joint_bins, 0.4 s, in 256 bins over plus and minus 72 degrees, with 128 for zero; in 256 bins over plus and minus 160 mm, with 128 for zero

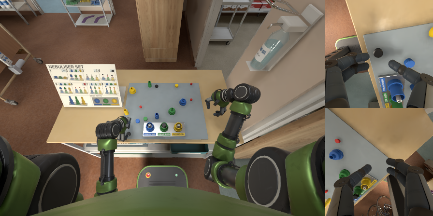R joints 20 4 128 37 -107 135, 455 -287 987, 0 0 -100, -72 -70 0, 34, tips 0 -26 145, 12 25 147, -12 25 146. L joints 4 -26 133 14 -68 161, 363 215 875, 2 -1 -100, 97 -25 2, 38, tips 0 28 130, 12 -27 131, -12 -27 131. Torso joints 643. Base. Head 0 60. Camera 98 0 1632, 50 0 -87, 0 -100 0

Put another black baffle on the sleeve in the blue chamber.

128 128 128 128 128 128 69 128 128 128 128 128 128 128 128 128 128 127 119 129 137 126 77 128 128 128 128 128 128 128 128 128 128 128 128 128 128 128
